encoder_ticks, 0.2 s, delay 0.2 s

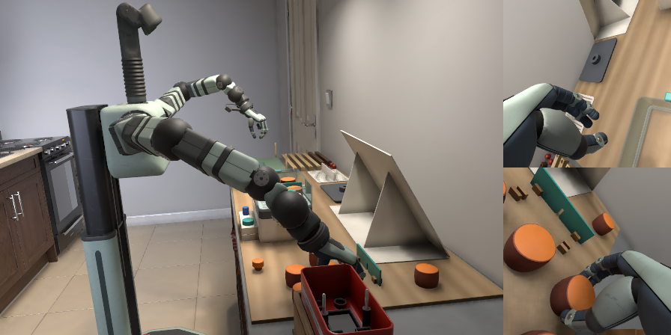R joints 106 64 32 49 16 -31 -76, 531 -612 41, 0 -1 -100, 100 0 0, 41, tips 13 12 105, 20 66 105, 5 66 105, -9 34 50. L joints 145 70 52 114 59 -12 -72, 473 298 218, 0 0 -100, -87 49 0, 16, tips 13 -25 104, 20 -54 105, 5 -53 105, -8 -34 55. Torso joints 754. Base. Camera 320 -1287 462, 7 97 -23, 99 -9 -6
3258,2777,2417,2606,2230,1700,1179,41,13,12,105,20,66,105,5,66,105,-9,34,50,3692,2848,2635,3343,2717,1913,1228,16,13,-25,104,20,-54,105,5,-53,105,-8,-34,55,754,0,0,2048

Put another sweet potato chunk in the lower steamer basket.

3350,2783,2382,2635,2289,1698,1155,26,14,24,103,19,59,105,5,59,104,-9,35,48,3694,2850,2635,3344,2718,1913,1228,16,13,-25,104,20,-54,105,5,-53,105,-8,-33,55,754,0,0,2048
